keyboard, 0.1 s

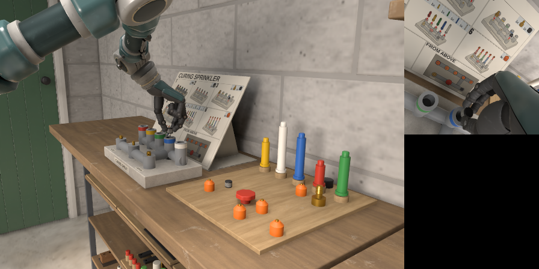R -93 194 928, 0 100 0, 89 1 45, 10, tips 15 34 124, 24 59 126, 6 59 125, -10 42 56, -22 42 51. Base. Camera 322, 0 23 97, 100 0 0

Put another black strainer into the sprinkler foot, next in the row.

> x10
